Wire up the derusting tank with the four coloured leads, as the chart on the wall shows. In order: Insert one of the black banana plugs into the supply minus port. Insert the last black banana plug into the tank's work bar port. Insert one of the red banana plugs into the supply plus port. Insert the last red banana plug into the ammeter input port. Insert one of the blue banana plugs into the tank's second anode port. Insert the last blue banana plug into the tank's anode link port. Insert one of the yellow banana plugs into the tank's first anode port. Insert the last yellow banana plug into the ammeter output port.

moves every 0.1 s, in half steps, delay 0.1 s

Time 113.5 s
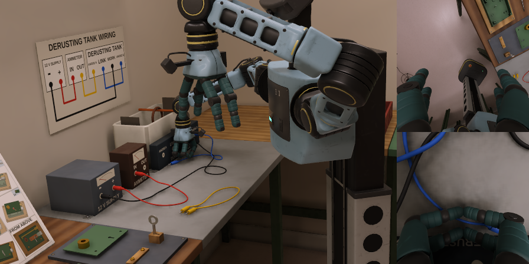C515 R477665742500600500457500410000t519494609i519507609m481507609r481493609e547580730 L500563504500600500446500584112t519566631i519434631m481434631r481566631e564543485

R519508489t500502498i500497498m500498498r500503498e521510500
R529500481t500502499i500498499r500502499
R539498478t500505497i500493495m500493496r500507495
R542500475t500512490i500482484m500483485r500517484
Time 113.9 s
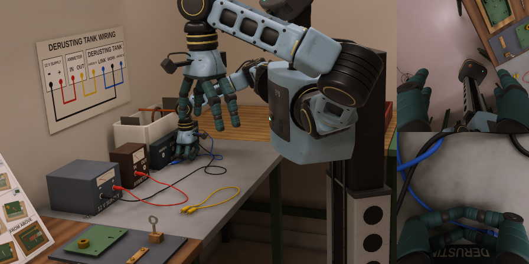C515 R481666740500600500457500410000t519495609i519506609m481506608r481494608e552582730 L500563504500600500446501584112t519566631i519434631m481434631r481566631e564543485

R542500475t500517482i500476471m500477472r500523472
R542498475t500517480i500476469m500477470r500523469
R542498475t500517482m500477471r500523470
R543498474i500477470
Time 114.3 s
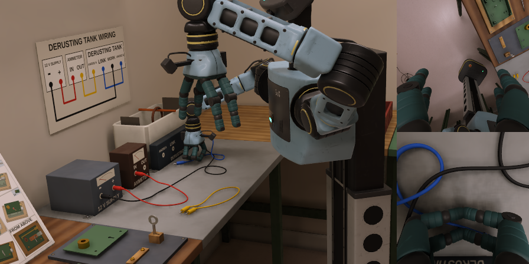C515 R489666736500600500457500410000t519496607i519505608m481504607r481496607e560582730 L500563504500600500446501584112t519566631i519434631m481434631r481566631e564543485

R542500475
R536500477
R530496483
R514482491
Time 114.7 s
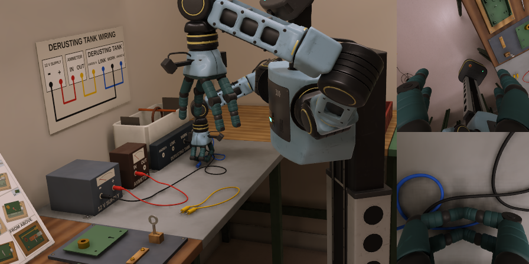C515 R495666732500600500457500410000t519496607i519505608m481504607r481496608e565582729 L500563504500600500446501584112t519566631i519434631m481434631r481566631e564543485

R497464497e513504497
R484444500
R477436498
R483452496
